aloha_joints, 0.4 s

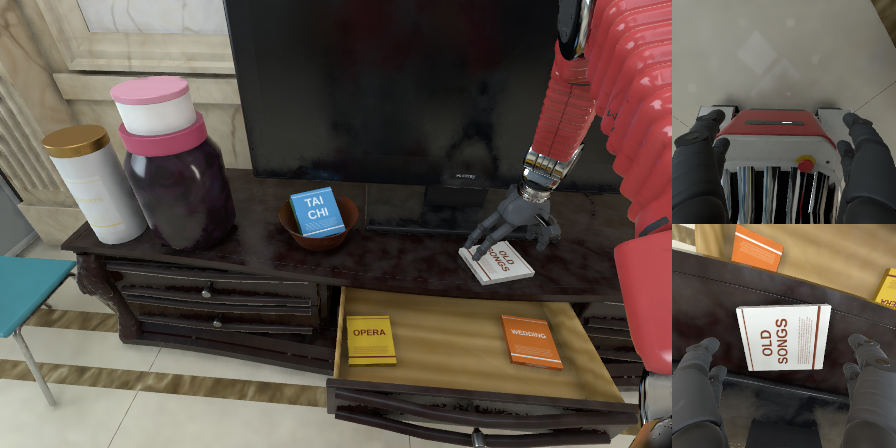R joints -28 138 -44 86 32 33 34, 405 -707 234, 6 -3 -100, 47 88 0, 126, tips 18 -79 143, 18 79 144, -18 79 144, -18 -79 144. L joints 12 -6 -42 108 -13 -102 128, 325 -21 44, 0 0 -100, 0 -100 0, 126, tips 18 74 147, 18 -74 147, -18 -74 147, -18 74 147. Torso joints 101. Head -40 39. Camera 226 -55 751, 59 -50 -63, -64 -76 0
[0.204, -0.107, -0.727, 1.879, -0.226, -1.776, 2.229, 1.00, 0.018, 0.074, 0.147, 0.018, -0.074, 0.147, -0.018, -0.074, 0.147, -0.018, 0.074, 0.147, -0.492, 2.404, -0.767, 1.496, 0.566, 0.570, 0.602, 1.00, 0.018, -0.079, 0.143, 0.018, 0.079, 0.144, -0.018, 0.079, 0.144, -0.018, -0.079, 0.144, 0.101, -0.701, 0.682]

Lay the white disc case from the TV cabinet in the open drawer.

[0.204, -0.107, -0.727, 1.879, -0.226, -1.776, 2.229, 1.00, 0.018, 0.074, 0.147, 0.018, -0.074, 0.147, -0.018, -0.074, 0.147, -0.018, 0.074, 0.147, -0.541, 2.375, -0.719, 1.470, 0.566, 0.544, 0.603, 1.00, 0.018, -0.079, 0.144, 0.018, 0.079, 0.144, -0.018, 0.079, 0.144, -0.018, -0.079, 0.144, 0.101, -0.700, 0.683]
